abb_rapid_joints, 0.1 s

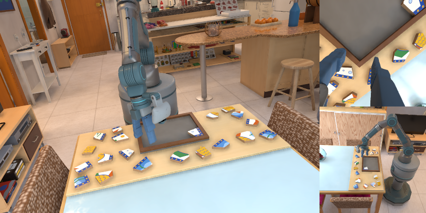R joints 10 33 108 14 33 34, 581 -65 815, 14 11 -98, 81 56 18, 67. Torso joints 81. Base. Camera 1309 -118 1295, -89 12 -43, 19 98 -11
MoveAbsJ [10.1,32.8,108.1,14.2,32.5,33.7], vmax, fine, tool0;
g_MoveTo 66.5;
Set_torso [81.3];
Set_base [0.0,0.0,0.0];

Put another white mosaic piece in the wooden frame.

MoveAbsJ [14.5,35.0,104.8,10.9,31.8,47.5], vmax, fine, tool0;
